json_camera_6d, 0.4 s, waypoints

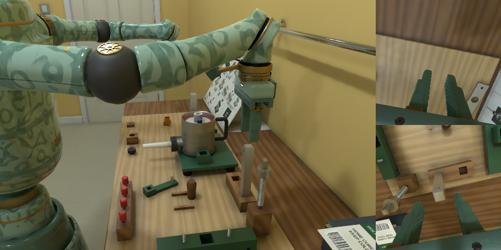R 137 14 654, 1 92 39, -14 -39 91, 44. L -75 -182 1253, 2 92 40, 99 -6 11, 22. Base. Camera 485, -1 -92 -39
{"right": {"position": [0.137, 0.014, 0.654], "rotation": [-0.990, 0.065, -0.129, -0.144, -0.388, 0.910], "gripper": 0.044}, "left": {"position": [-0.075, -0.182, 1.253], "rotation": [-0.126, -0.393, 0.911, 0.992, -0.065, 0.109], "gripper": 0.022}, "base": [0.000, 0.000, 0.000]}

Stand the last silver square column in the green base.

{"right": {"position": [0.139, 0.061, 0.677], "rotation": [-0.988, 0.067, -0.137, -0.152, -0.388, 0.909], "gripper": 0.044}, "left": {"position": [-0.075, -0.182, 1.253], "rotation": [-0.125, -0.393, 0.911, 0.992, -0.065, 0.109], "gripper": 0.022}, "base": [0.000, 0.000, 0.000]}
